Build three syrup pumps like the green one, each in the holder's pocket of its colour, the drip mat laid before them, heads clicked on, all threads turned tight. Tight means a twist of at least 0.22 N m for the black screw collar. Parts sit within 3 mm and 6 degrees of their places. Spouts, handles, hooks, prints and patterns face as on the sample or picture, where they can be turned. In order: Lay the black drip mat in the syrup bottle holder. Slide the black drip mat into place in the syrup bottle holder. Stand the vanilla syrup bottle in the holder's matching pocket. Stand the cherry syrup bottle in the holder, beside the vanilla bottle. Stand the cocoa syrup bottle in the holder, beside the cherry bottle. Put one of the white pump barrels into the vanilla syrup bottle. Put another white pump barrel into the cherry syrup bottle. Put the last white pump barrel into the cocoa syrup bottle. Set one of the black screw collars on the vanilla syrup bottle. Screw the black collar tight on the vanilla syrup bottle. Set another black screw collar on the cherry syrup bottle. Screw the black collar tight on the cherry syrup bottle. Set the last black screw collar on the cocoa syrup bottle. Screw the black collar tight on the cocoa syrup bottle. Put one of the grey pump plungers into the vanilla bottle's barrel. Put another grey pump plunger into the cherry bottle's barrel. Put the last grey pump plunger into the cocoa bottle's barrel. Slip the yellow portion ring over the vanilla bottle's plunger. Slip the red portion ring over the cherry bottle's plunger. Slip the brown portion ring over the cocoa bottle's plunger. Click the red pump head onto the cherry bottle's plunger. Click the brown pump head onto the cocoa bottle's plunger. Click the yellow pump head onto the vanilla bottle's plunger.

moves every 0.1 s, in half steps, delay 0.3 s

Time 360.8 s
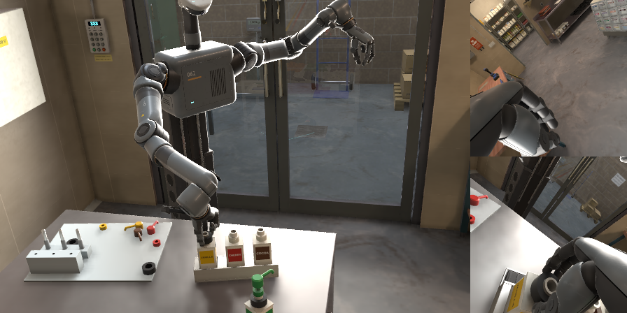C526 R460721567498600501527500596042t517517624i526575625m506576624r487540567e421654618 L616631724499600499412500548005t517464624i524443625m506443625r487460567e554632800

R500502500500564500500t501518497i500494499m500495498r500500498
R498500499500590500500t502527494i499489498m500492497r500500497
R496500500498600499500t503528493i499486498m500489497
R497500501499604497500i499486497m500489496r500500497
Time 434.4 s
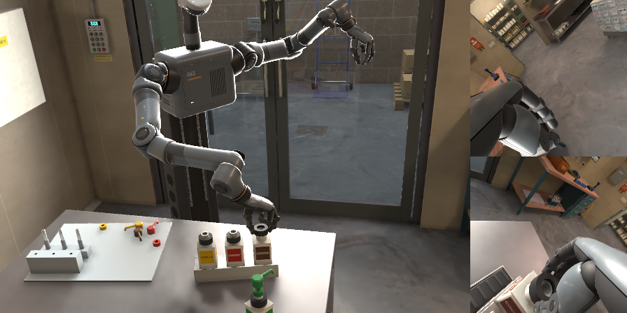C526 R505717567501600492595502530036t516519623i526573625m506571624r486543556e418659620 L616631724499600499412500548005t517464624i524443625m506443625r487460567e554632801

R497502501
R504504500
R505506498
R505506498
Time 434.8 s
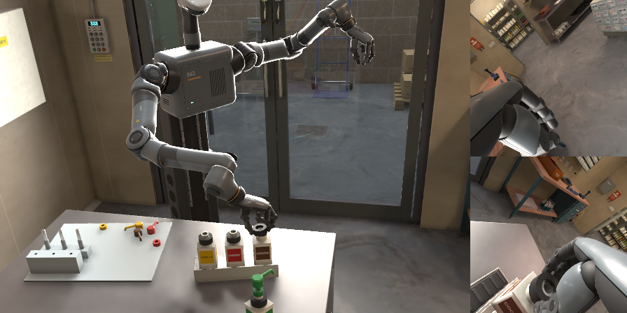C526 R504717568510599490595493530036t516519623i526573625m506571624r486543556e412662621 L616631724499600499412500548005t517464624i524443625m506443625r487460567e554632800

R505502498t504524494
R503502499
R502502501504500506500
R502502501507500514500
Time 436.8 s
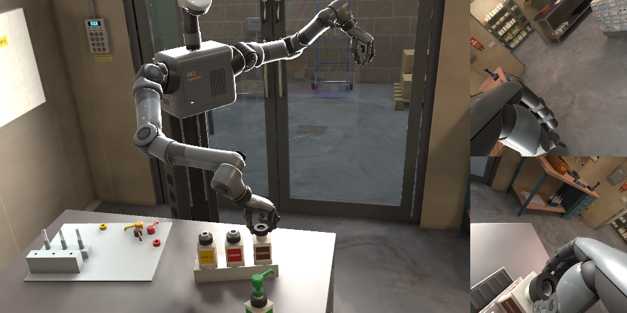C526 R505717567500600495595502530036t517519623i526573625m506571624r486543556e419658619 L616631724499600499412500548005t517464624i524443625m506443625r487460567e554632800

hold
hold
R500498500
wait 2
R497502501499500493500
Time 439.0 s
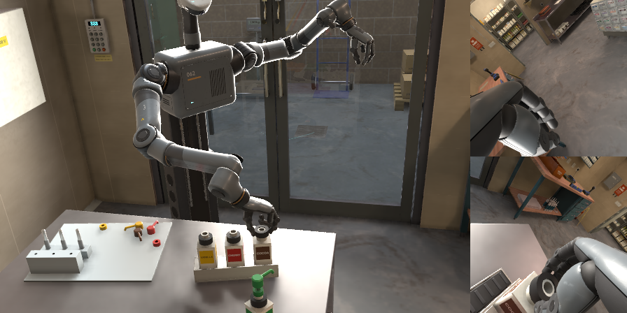C526 R505719567503600496596498530036t515520623i526573625m506571625r486543556e419660620 L616631724499600499412500548005t517464624i524443625m506443625r487460567e554632801

hold
hold
hold
R500500500504500502500
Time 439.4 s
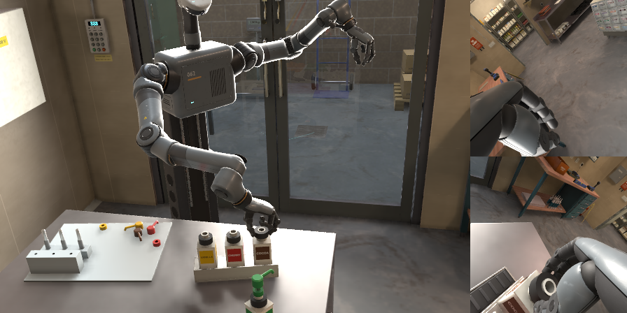C526 R505719567499600497596501530036t516520623i526573625m506571625r486543556e421659620 L616631724499600499412500548005t517464624i524443625m506443625r487460567e554632801

R500500500508502501500
R500500500506514500500
R498500499504530502500e468506500
R498500499502558501500
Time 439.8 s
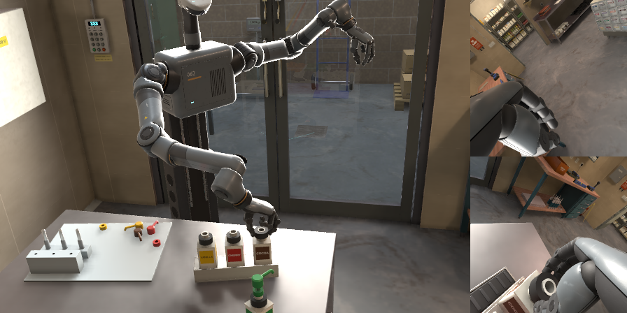C526 R505719567499600499596501529036t516520623i526573625m506571625r486543556e422658620 L616631724499600499412500548005t517464624i524443625m506443625r487460567e554632800

R497500501500580500500
R498500504498590499500
R501500503498594499500
R504502502500596500500
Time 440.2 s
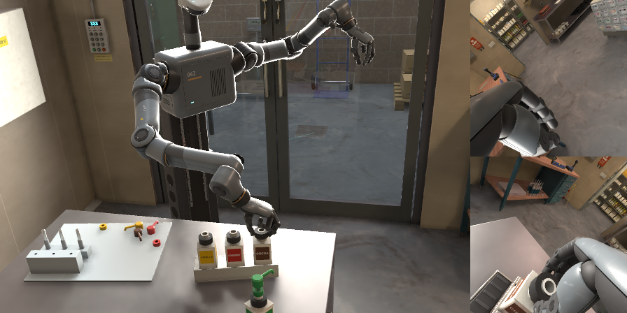C526 R505719567498600502600502498036t516520623i526573625m506571624r486543556e416660620 L616631724499600499412500548005t517464624i524443625m506443625r487460567e554632801

R504500502500600500500
R502500501500598500500
R502500501498600499500t505524494m500490497
R502500501497600501500
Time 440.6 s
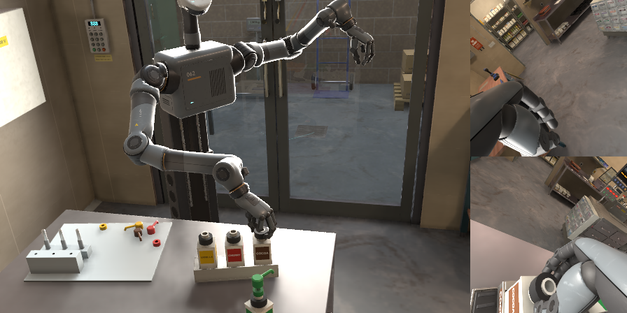C526 R505719567499600502576502435036t516520623i526573625m506571624r486543556e408667625 L616631724499600499412500548005t517464624i524443625m506443625r487460567e554632800

R502500501499600502500
R502500501499600502500
R502500501499598502500
R502500501499584502500
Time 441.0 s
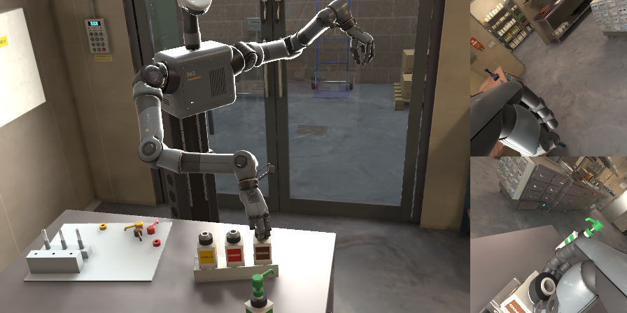C526 R505719567501600501512501401036t517519623i526573625m506571624r486543556e418675631 L616631724499600499412500548005t517464624i524443625m506443625r487460567e554632800

R502500501501564503500
R499500502501538503500
hold
hold
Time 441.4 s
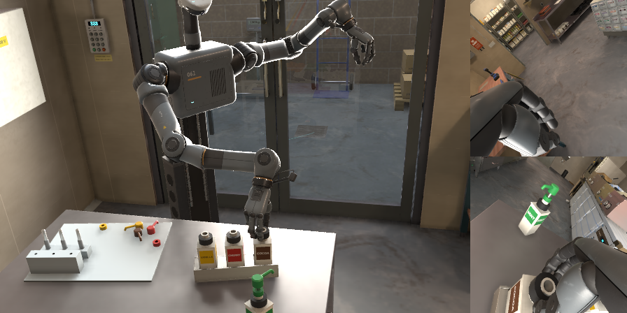C526 R505719567500600500450500413036t517519623i526573625m506571624r486543556e438673636 L616631724499600499412500548005t517464624i524443625m506443625r487460567e554632801

hold
R498500499500498500500t502520496i499489498m500492499
R499500497500494500500t500508499i500496499m500497499
R499500497500484500500t500499500i500501500m500501500
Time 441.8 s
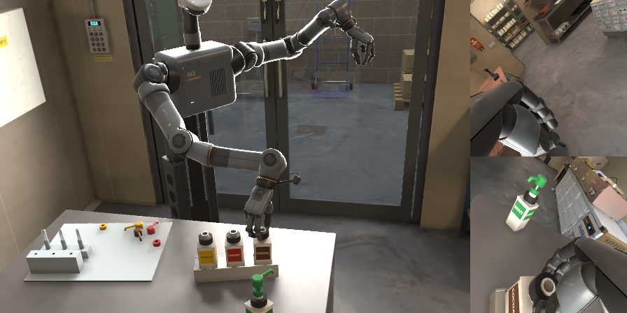C526 R505720567499600500440500420036t517519623i526573625m506571624r486543556e444671637 L616631724499600499412500548005t517464624i524443625m506443625r487460567e554632801

R498500499501468498500t500499500i500501500
R498500499501438498500t500499500i500502500m500502500e426524485
R500500500501412498500t500498500i500502500m500502500
R497500501500400500500t500496500i500505500m500506500r500499501
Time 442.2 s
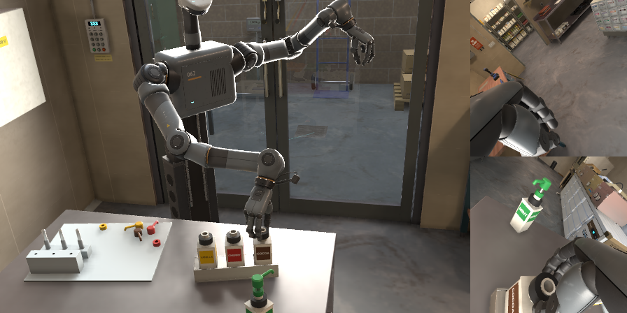C526 R505719567499600500448500415039t517518624i526574625m506572625r486543556e442671636 L616631724499600499412500548005t517464624i524443625m506443625r487460567e554632801

R497500501500396500500t500495500m500507500r500499505e403500479
R499500502501396498500t500498500m500505500
R501500503501394498500m500502500r500499505
R500500500501394498500t500501500r500499505
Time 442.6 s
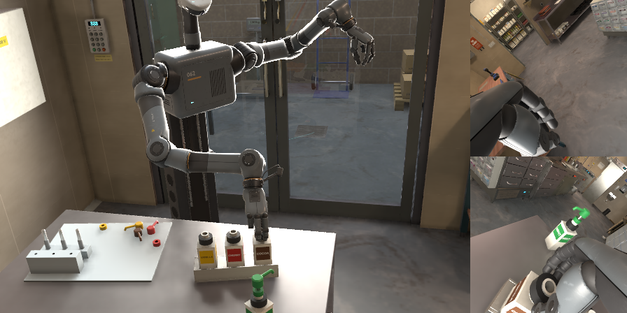C526 R505720567499600500509501400046t517515624i526578625m506576625r486543557e424676633 L616631724499600499412500548005t517464624i524443625m506443625r487460567e554632800

R501498498501396498500r500499505
R499498497501402498500r500499504
R499500497503406499500
R499498497503406499500
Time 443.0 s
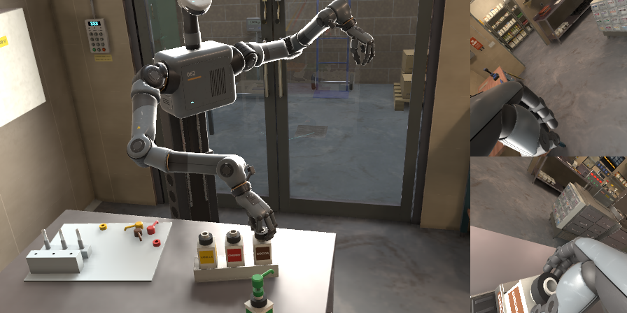C526 R505720567499600501577501436050t517513624i527580625m506580625r487541563e409671627 L616631724499600499412500548005t517464624i524443625m506443625r487460567e554632801

R503496499501406498500
R502496501501418498500
R504496502503440499500
R502496501503464499500
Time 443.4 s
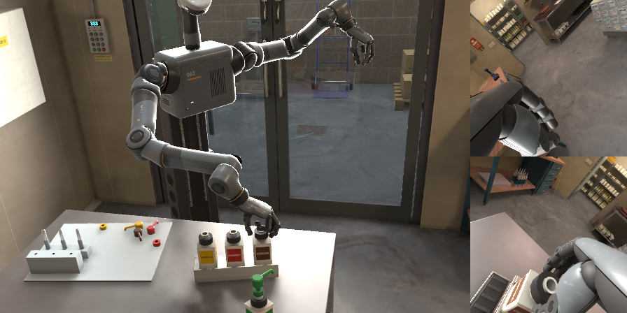C526 R504720567498600501600502500050t517514624i527580625m506580625r487540566e412661621 L616631724499600499412500548005t517464624i524443625m506443625r487460567e554632801

R499498502
hold
hold
hold
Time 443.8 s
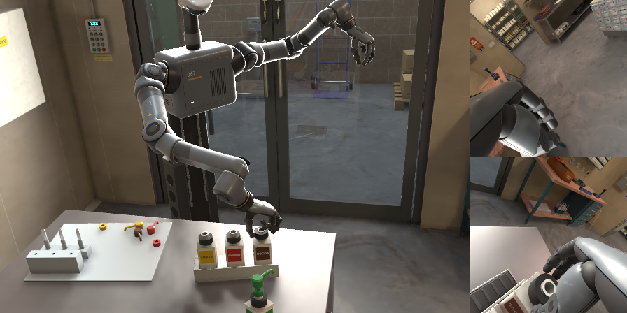C526 R505720567499600502593500538050t517514624i527580625m506580625r487540566e427655619 L616631724499600499412500548005t517464624i524443625m506443625r487460567e554632801

hold
R501502498t500505500i500495500m500495500
R500504496500502500500
R499502497500504500500t500505500i499494500m500495500
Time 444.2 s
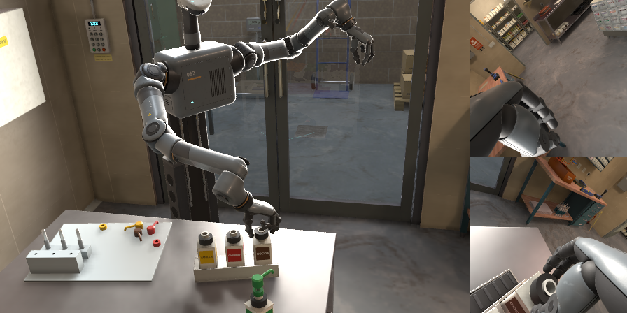C526 R505720567499600502593500538050t517514624i527580625m506580625r487540566e427655619 L616631724499600499412500548005t517464624i524443625m506443625r487460567e554632801

R500500500500508500500t500504500i499494500m500495500
R500500500500518500500t500499500i500499500m500495500
R498502499500532500500m500495500
R498502499499556502500t500506499i500495499m500498499
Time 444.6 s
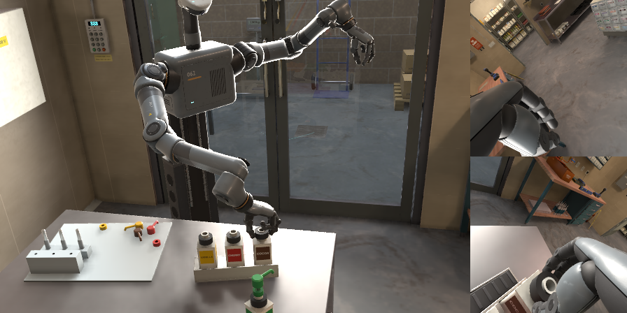C526 R505720567499600502593500536041t517517624i526575625m506575625r487540566e427655619 L616631724499600499412500548005t517464624i524443625m506443625r487460567e554632801

R497502501499578502500t501518497i499490498m500494498r500500498
R498500504500590500500t503528493i499485496m500491496r500500497e433548526
R500500504499594497500t504529492i499485496m500489496
R503500503498600499500t504528493i499483496m500488496r500500497
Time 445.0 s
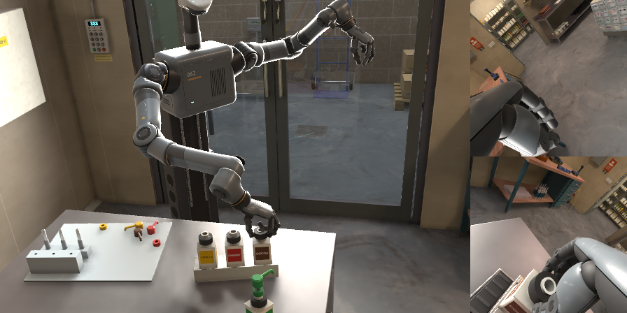C526 R505720566498600501600502505039t516517624i526573625m506572625r487540566e418659620 L616631724499600499412500548005t517464624i524443625m506443625r487460567e554632801

R504498502498602499500r500500497
R503498499498604499500
R501500498500604500500r500500497
R501500498499604502500
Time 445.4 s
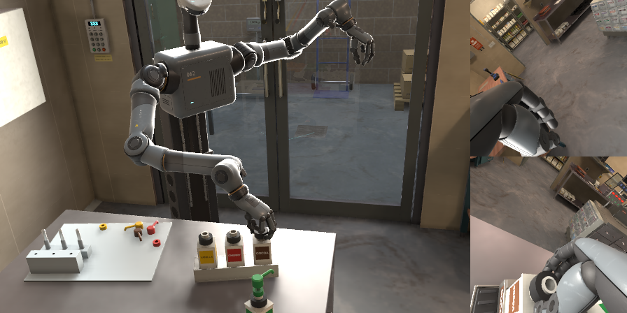C526 R504720567499600502579502439036t515519623i526573625m506571624r487540563e408668625 L616631724499600499412500548005t517464624i524443625m506443625r487460567e554632800

R503500499499602502500
R503500499499604502500t506528492r500501498
R500500500499602502500
R500500500498586504500e589468509
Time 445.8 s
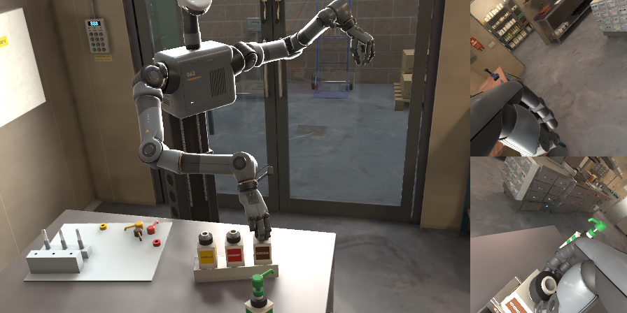C526 R505720567501600501515501401036t515519623i526573625m506571624r487541559e418676632 L616631724499600499412500548005t517464624i524443625m506443625r487460567e554632800

R499500502498566504500t505528493r500501498
R497500501501538503500
R497500501501514503500
hold
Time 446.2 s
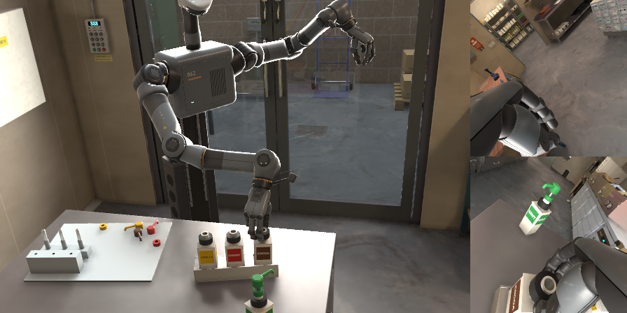C526 R505720567501600500450500413036t517519623i526573625m506571624r487541558e438674636 L616631724499600499412500548005t517464624i524443625m506443625r487460567e554632801

hold
hold
hold
Rt502516497i499491498m500494498
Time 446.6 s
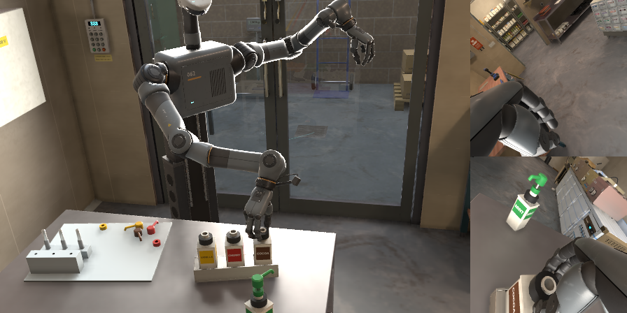C526 R505720567499600500441500420036t517519623i526573625m506571624r486542556e444671637 L616631724499600499412500548005t517464624i524443625m506443625r487460567e554632801

R499500497500496500500t500501500i500499500m500499500
R499500497500484500500t500499500i500501500m500501500
R498500499500468500500t500499500i500502500m500502500
R498500499500438500500t500499500i500502500m500502500e426524486
R500500500501410498500t500498500i500502500m500503500
R499502502501396498500t500495500i500505500m500506500r500499503
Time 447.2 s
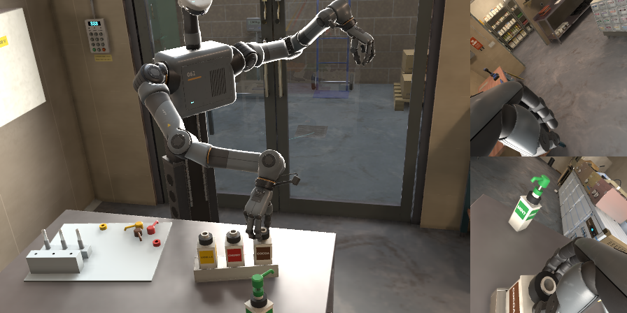C526 R505720567500600500445500416039t517517624i526574625m506571624r486542556e442671636 L616631724499600499412500548005t517464624i524443625m506443625r487460567e554632800

R499500502501394498500t500497500i500504500r500499505e401500478
R499500502501392498500m500504500r500500507
R499498502501394498500t500501500r500499506
R499500502501394498500r500499505
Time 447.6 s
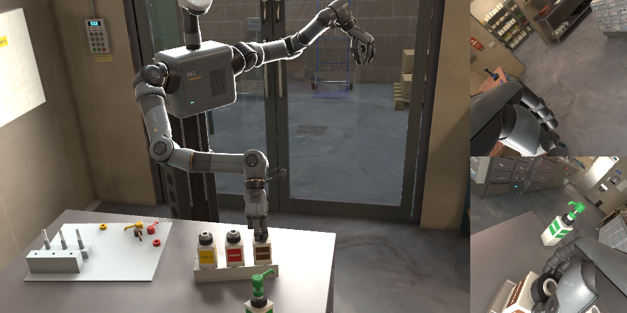C526 R505721567500600501500501400045t517515624i526577625m506575624r487542557e424676633 L616631724499600499412500548005t517464624i524443625m506443625r487460567e554632800

R500498500501396498500
R499498497501400498500r500500502
R499498497501402498500
R500496496501404498500r500500501
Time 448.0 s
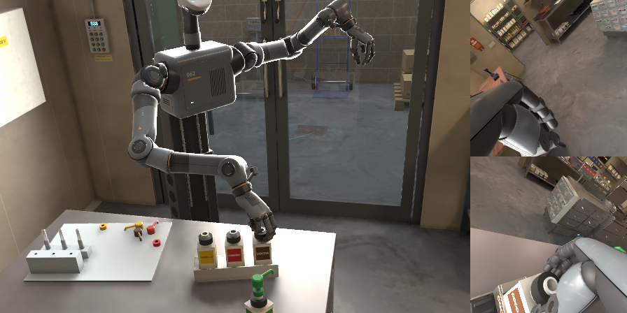C526 R505721567499600501571502430049t517514624i527580625m506579624r487541564e409671627 L616631724499600499412500548005t517464624i524443625m506443625r487460567e554632800

R503496499503406499500
R504496500503420497500
R504496502503440499500
R501496503500466500500
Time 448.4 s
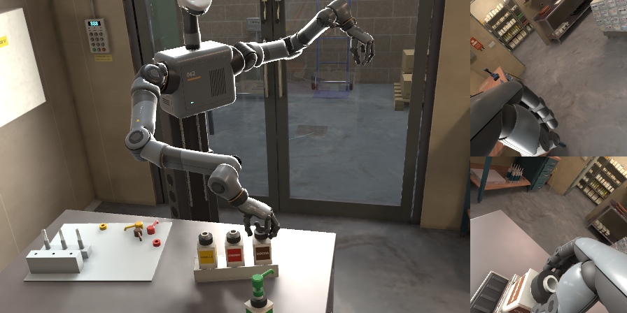C526 R504721567498600500600502495049t517514624i527580625m506579624r487540566e413661620 L616631724499600499412500548005t517464624i524443625m506443625r487460567e554632800

R499496502500486500500
hold
hold
R500502500
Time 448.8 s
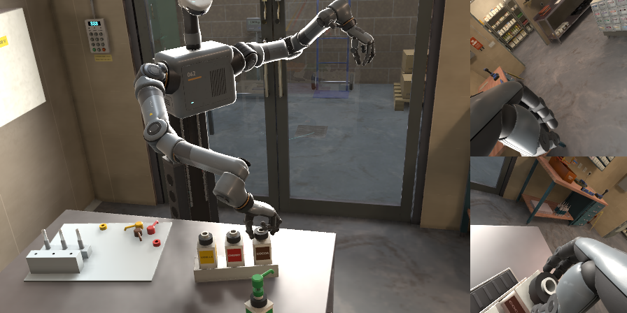C526 R505720567499600501592500540049t517514624i527580625m506579624r487540567e428654619 L617631724499600499412500548005t517464624i524443625m506443625r487460567e554632801

hold
Rt500505500i500495500m500496500
R499500502500502500500m500495500
R497498503t500505500i499494500
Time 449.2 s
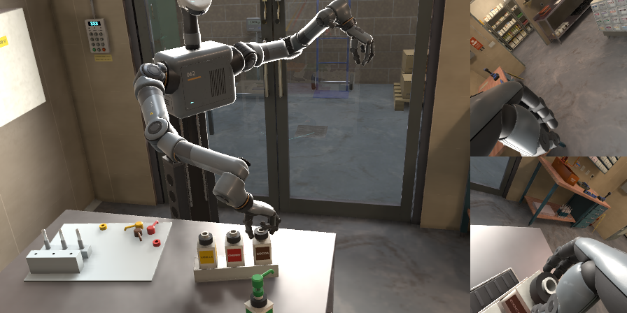C526 R504720567499600501591500541049t517514624i527580625m506579624r487540567e429654619 L616631724499600499412500548005t517464624i524443625m506443625r487460567e554632801

R496500500500504500500t500504500i499494500m500495500
R498500499500510500500t500499500i500499500m500495500
R500500500500522500500t500502500i500497500m500499500
R500500500500538500500t501513498i499493499m500496499r500500498
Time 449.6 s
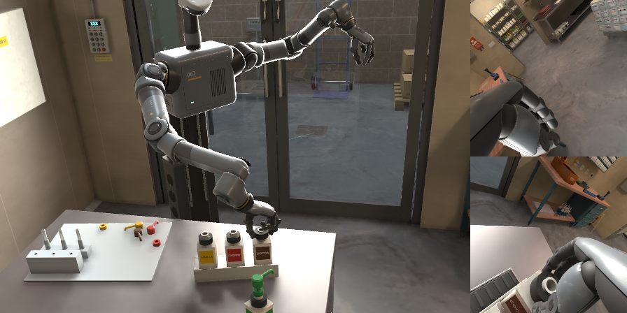C526 R504720567499600501592501540041t517518624i526575625m506575624r487540567e428654619 L616631724499600499412500548005t517464624i524443625m506443625r487460567e554632800

R498502499500564500500t502522495i499489497m500493497r500500497
R498502499500584500500t503522495i499489497m500492497
R499500502500592500500t503523494i499487497m500490497r500500497e439546527
R501500503500596500500t503526493i499485496m500488496r500500497
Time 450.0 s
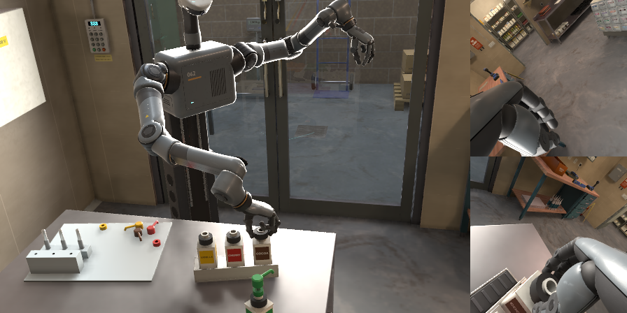C526 R505720567499600501597501524039t516518624i526573625m506573625r487540566e421657619 L616631724499600499412500548005t517464624i524443625m506443625r487460567e554632801

R502500501498600499500
R503500499498598499500r500500497
R503500499498602499500t504526493i499485497
R501500498499604502500
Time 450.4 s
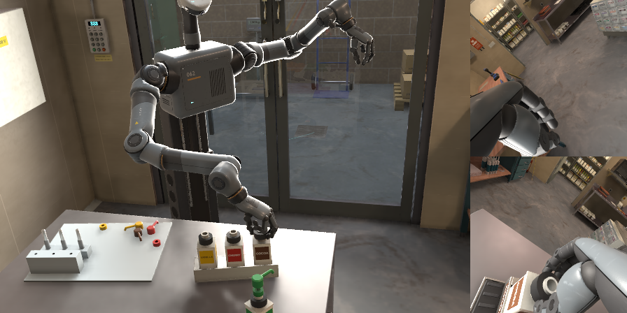C526 R504720567499600502592502460036t516520623i526573625m506573624r487540562e408666624 L616631724499600499412500548005t517464624i524443625m506443625r487460567e554632800

R501500498499606502500r500501497
R503500499499606502500
R503500499498606504500
R501500498498600504500
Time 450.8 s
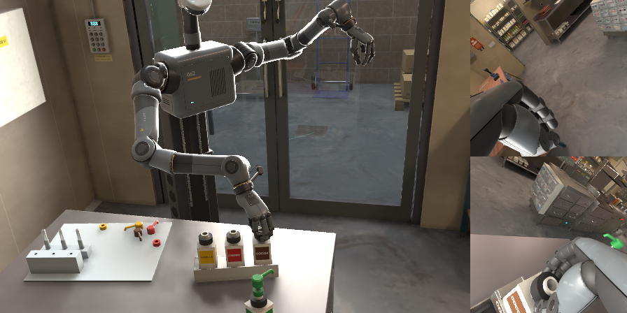C526 R504721567501600502540501409036t516520623i526573625m506573624r487540560e414675631 L616631724499600499412500548005t517464624i524443625m506443625r487460567e554632800

R500500500498584504500r500501499e590466507
R497500501499562502500
R497500501501534503500
hold
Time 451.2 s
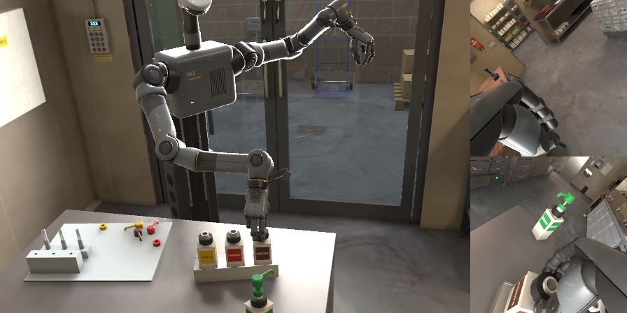C526 R505721567501600500466501406036t516520623i526573625m506573624r487541557e435675636 L616631724499600499412500548005t517464624i524443625m506443625r487460567e554632801

hold
hold
R500498500500498500500t503518496i499489498m500492498
R500500500500494500500t501505499i500497499m500498499
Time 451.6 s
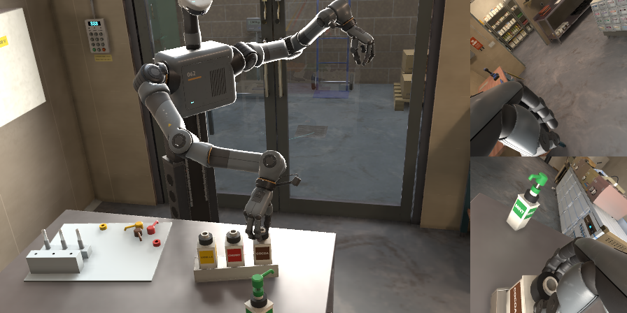C526 R505721567500600500440500420036t516520623i526573625m506573624r486542556e444671637 L616631724499600499412500548005t517464624i524443625m506443625r487460567e554632801

R500500500498484499500t500499500i500501500m500501500
R498500499500468500500t499499500i500501500
R498500499500438500500t500499500i500502500m500502500e428522485
R498500499500410500500t500498500i500502500m500503500
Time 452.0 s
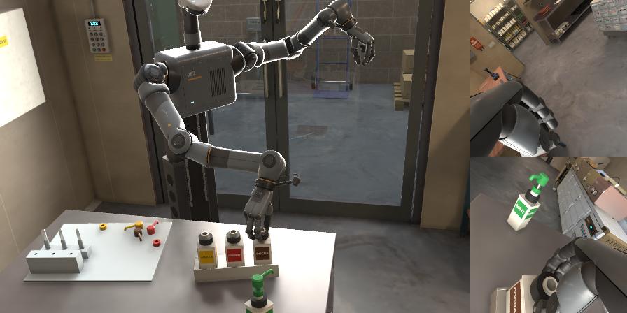C526 R505721567500600501442500419037t516520623i526573625m506573624r486542556e443671636 L616631724499600499412500548005t517464624i524443625m506443625r487460567e554632801

R497500501500396500500t500495500i500505500m500506500r500499502
R497500501501394498500t500495500r500499505e399500477
R499500502501394498500t500497500m500502500r500498508
R499500502501394498500t501500500
